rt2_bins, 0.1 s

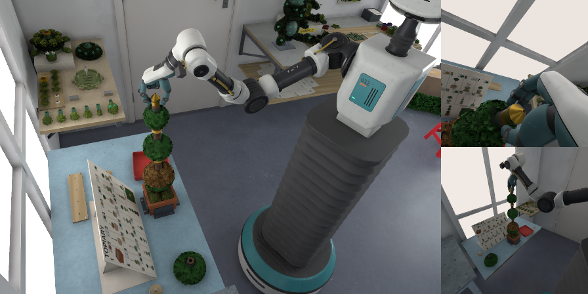R 589 -440 567, 0 1 -100, 72 -70 -1, 29, tips 15 24 124, 24 68 125, 6 68 125, -10 41 64, -22 40 58. Base. Camera 1036 241 1197, -53 -46 -71, -73 68 11

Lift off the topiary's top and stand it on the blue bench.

0 128 128 128 128 128 91 180 128 128 128 128 128 128 128 128 128 128 128 128 128 128 128 128 128 128
